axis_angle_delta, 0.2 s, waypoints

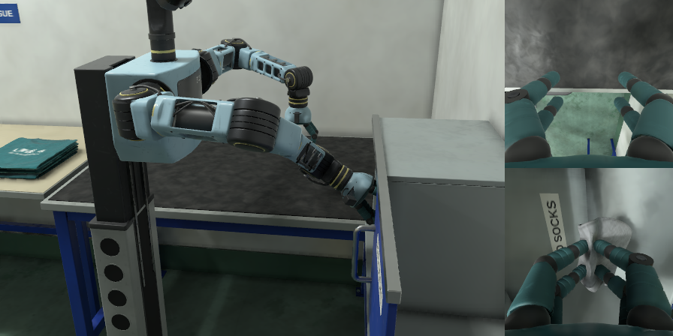R 629 -93 989, 85 -10 -52, -52 6 -85, 3, tips 18 -6 131, 19 13 131, -19 15 131, -19 -8 131. L 357 331 996, 0 0 -100, 100 1 0, 69, tips 19 43 131, 19 -43 131, -19 -43 131, -19 43 131. Base. Camera 518 -1242 1562, -18 91 -38, 98 18 -2

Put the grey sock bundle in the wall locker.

right position: 8.0 0.5 -4.0; rotation: -0.10 -0.99 0.14 2.0; gripper: 0.0; thumb: 0.0 1.1 -0.5; index: 0.0 -1.7 -0.8; middle: 0.0 -1.6 -0.6; ring: 0.0 1.6 -0.8
left position: 0.0 0.0 0.1; rotation: -0.68 0.00 -0.74 0.6; gripper: 7.0; thumb: 0.0 0.0 0.0; index: 0.0 0.0 0.0; middle: 0.0 -0.1 0.0; ring: 0.0 0.0 0.0
base: 0.0 0.0 0.0
